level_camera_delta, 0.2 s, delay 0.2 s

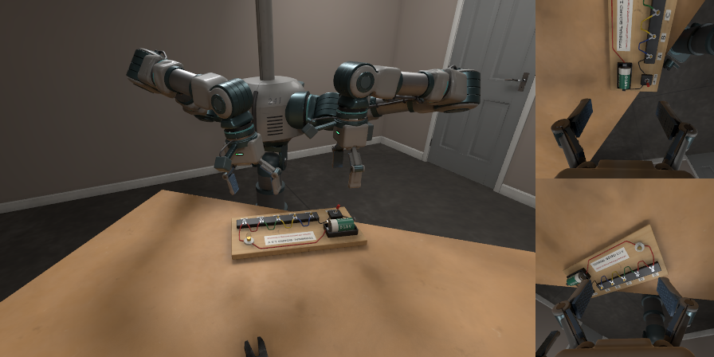R -40 317 570, 17 99 2, -93 15 33, 96. L 172 297 596, 0 100 1, -12 -1 99, 96. Base. Camera 477, -2 44 90, 100 4 0

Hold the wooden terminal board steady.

done
